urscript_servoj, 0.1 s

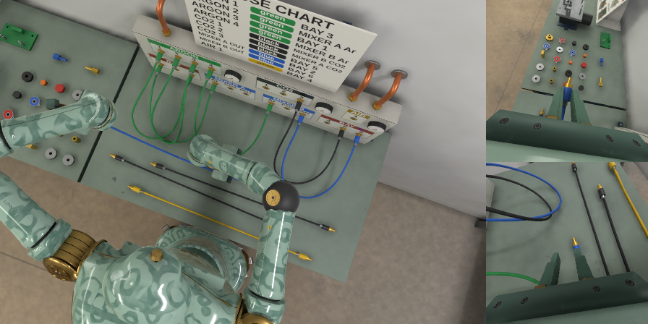R joints 107 -4 -119 83 -129 126 -53, 462 -79 874, 1 -64 -77, -100 -1 0, 28. L joints 154 54 -137 118 -142 136 -94, 431 420 1076, 0 63 -77, 100 0 0, 15. Torso joints 265. Base. Camera 314 -122 2072, 15 5 -99, 35 -94 0
servoj([1.8755, -0.0691, -2.0837, 1.4419, -2.2458, 2.2075, -0.9218]) # right
rq_move(191) # right
servoj([2.6827, 0.9456, -2.3962, 2.0594, -2.4839, 2.3823, -1.6365]) # left
rq_move(221) # left
set_torso([0.265])
set_base([0.000, 0.000, 0.0000])

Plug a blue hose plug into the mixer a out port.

servoj([1.8652, -0.0555, -2.0757, 1.4678, -2.2677, 2.2137, -0.9137]) # right
rq_move(255) # left
set_base([0.000, 0.000, 0.0001])
